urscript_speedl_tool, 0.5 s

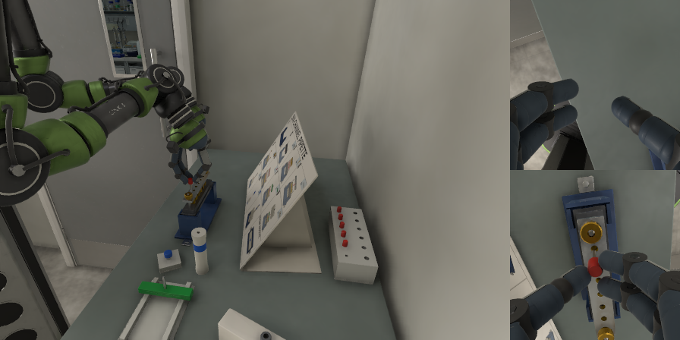R -157 371 643, -3 100 0, -98 -3 19, 5, tips 0 -12 145, 12 11 147, -12 9 146. L -196 414 929, 1 99 16, 85 8 -52, 26, tips 0 22 145, 12 -21 147, -12 -21 147. Base. Camera 533, 1 47 88, 100 -2 0

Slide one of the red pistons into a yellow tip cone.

speedl(in_tool([0.002, 0.000, 0.023, -0.01, -0.01, 0.00]), a=5) # right
rq_move(253) # right
set_thumb([0.000, 0.000, 0.000]) # right
set_index([0.000, -0.002, -0.002]) # right
set_middle([0.000, 0.000, 0.000]) # right
speedl(in_tool([0.000, 0.000, 0.000, 0.00, 0.00, 0.00]), a=5) # left
rq_move(202) # left
set_thumb([0.000, 0.000, 0.000]) # left
set_index([0.000, 0.000, 0.000]) # left
set_middle([0.000, 0.000, 0.000]) # left
set_base([0.000, 0.000, 0.000])
